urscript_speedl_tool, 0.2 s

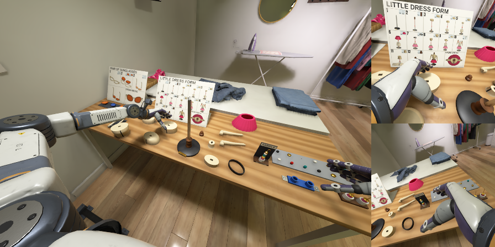R 438 358 192, -54 57 62, 75 0 66, 96, tips 15 -12 123, 21 106 124, 4 106 125, -13 107 122, -28 104 102. L -109 467 588, 67 74 -8, -14 2 -99, 96, tips 15 12 123, 21 -106 124, 4 -106 125, -13 -106 122, -28 -101 104. Base. Head 23 39. Camera 573, 0 63 77, 100 0 0

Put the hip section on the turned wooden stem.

speedl(in_tool([0.000, 0.000, 0.000, 0.00, 0.00, 0.00]), a=5) # right
rq_move(0) # right
set_thumb([0.000, 0.000, 0.000]) # right
set_index([0.000, 0.000, 0.000]) # right
set_middle([0.000, 0.000, 0.000]) # right
set_ring([0.000, 0.000, 0.000]) # right
set_little([0.000, 0.000, 0.000]) # right
speedl(in_tool([-0.115, -0.125, -0.057, -0.18, 0.15, 0.34]), a=5) # left
rq_move(0) # left
set_thumb([0.000, 0.000, 0.000]) # left
set_index([0.000, 0.000, 0.000]) # left
set_middle([0.000, 0.000, 0.000]) # left
set_ring([0.000, 0.000, 0.000]) # left
set_little([0.000, 0.000, 0.000]) # left
set_base([0.000, 0.000, 0.00])
set_head([0.00, 0.00])
